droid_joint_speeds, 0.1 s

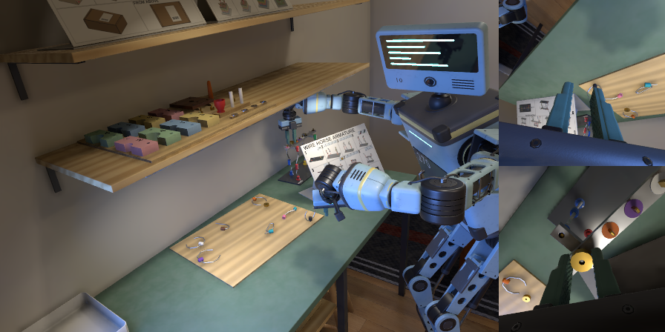R joints 114 63 -85 54 -93 95 65, 527 -617 221, 1 0 -100, -96 -26 -1, 24. L joints 120 43 -99 95 122 -67 125, 504 126 229, -12 -52 -84, 98 -18 -3, 22. Torso joints 442. Base. Camera 759 1227 916, 0 -92 -40, -99 5 -12

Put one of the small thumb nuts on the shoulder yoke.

[-0.05, 0.03, 0.08, 0.08, -0.07, -0.01, 2.09, 0.99, 0.00, 0.00, 0.00, 0.00, 0.00, 0.00, 0.00, 0.80, 0.000, 0.000, 0.000, 0.00]
